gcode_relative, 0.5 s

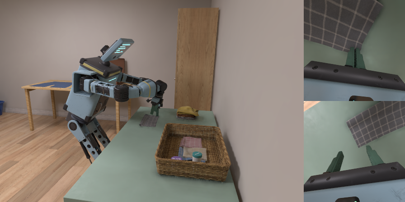R 540 -156 130, -24 6 -97, 18 98 1, 66. L 526 101 19, 0 0 -100, -16 99 -1, 3. Base. Camera 824 -1709 622, -18 95 -25, 98 19 1

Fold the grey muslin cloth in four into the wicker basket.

T2 G91 G1 X-11.5 Y9.4 Z33.5 A-0.1 B0.0 C0.0 S29.7
